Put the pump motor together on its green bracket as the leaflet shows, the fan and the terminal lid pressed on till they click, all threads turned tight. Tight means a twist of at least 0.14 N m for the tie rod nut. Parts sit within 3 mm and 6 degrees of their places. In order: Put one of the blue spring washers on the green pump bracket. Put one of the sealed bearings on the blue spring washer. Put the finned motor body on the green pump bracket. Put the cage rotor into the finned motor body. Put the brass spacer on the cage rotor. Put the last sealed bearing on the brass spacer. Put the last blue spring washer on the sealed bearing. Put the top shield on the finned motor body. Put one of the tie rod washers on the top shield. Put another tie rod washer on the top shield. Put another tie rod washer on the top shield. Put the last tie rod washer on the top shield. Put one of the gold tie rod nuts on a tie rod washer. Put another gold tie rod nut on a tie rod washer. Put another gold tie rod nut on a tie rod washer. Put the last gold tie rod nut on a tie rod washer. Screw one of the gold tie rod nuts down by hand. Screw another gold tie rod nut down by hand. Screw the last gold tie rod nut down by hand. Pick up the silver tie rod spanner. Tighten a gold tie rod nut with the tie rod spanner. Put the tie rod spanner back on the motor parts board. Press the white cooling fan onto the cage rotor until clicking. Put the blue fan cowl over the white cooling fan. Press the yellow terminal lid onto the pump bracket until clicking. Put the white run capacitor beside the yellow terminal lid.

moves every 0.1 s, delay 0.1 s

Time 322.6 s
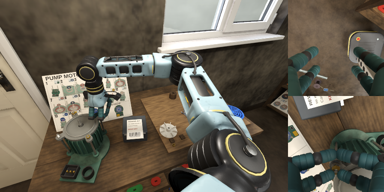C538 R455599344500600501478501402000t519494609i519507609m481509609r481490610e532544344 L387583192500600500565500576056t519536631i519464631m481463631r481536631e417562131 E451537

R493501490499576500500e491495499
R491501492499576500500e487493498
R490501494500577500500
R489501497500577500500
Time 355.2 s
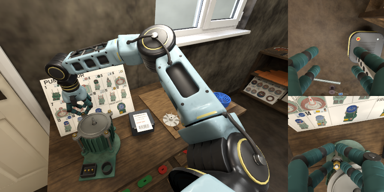C538 R431597351494598517595500532000t518491629i519507629m481514630r481488631e509526332 L388583192500600500565500576056t519536631i519464631m481463631r481536631e418562131 E451537

Rt500515492i500478487m500475487r500529483
Rt500507497i500488494m500484493r500520490
Rt500501500i500498499m500494498r500511495
Rt500497502i500503502m500499500r500506498
Ri500503501
hold
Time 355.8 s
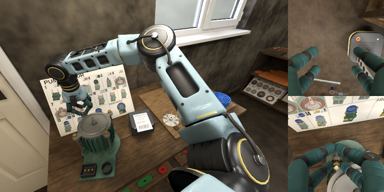C538 R431596351494598517595500532000t518492630i519506629m481514630r481488631e509526332 L388583192500600500565500576056t519536631i519464631m481463631r481536631e418562131 E451537

Rt500507497i500490495m500487495r500517492
Rt500514492i500479488m500477488r500527485
Rm500477488r500527485
Rt500504497i500493495m500486493r500517491
Rt500492502i500508502m500498500r500502498
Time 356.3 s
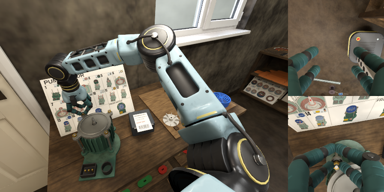C538 R431597351494598517595500532000t518494628i519504628m481512630r481489631e509526332 L388583192500600500565500576056t519536631i519464631m481463631r481536631e418562131 E451537

Rt500486503i500516504m500504502r500494500
Rm500505502r500494500
Rt500493501i500510502m500505501r500495500
R500499499500491500500t500499500i500504500m500502500r500498500
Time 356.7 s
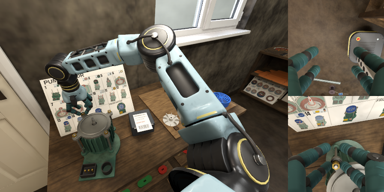C538 R431596351494598517595500532018t518482631i519516631m481515631r481485631e509526332 L388583192500600500565500576056t519536631i519464631m481463631r481536631e418562131 E451537

R497497497500469500500i500501500
R495496495500446500500t500501500i500499500
R494496494500431500500t500501500e511512510
R495498493500424500500t500501500e510514510
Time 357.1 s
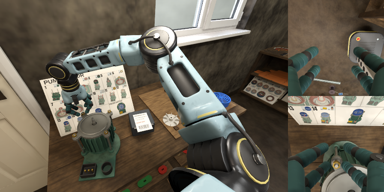C538 R430596350491598515583500556023t518481631i519519631m481517631r481482631e511528333 L388583192500600500565500576056t519536631i519464631m481463631r481536631e418562131 E451537

R497499491500422500500t500501500i500499500e507516510
R499499490500421500500t500501500e505517509
R501499490499421501500t500501500i500499500e501517507
R503500490499421500500t500501500i500499500e497518505
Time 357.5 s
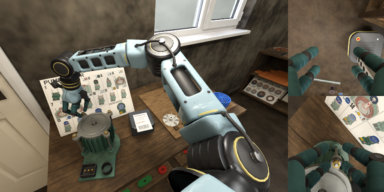C538 R428596347484599503514499599020t518482631i519518631m481517631r481482631e513532336 L387584192500600500565500576056t519536631i519464631m481463631r481536631e418562130 E451537

R505500491499421501500e494516503
R507500491499420501500e490514501
R509499493500420500500
R510499494500420500500
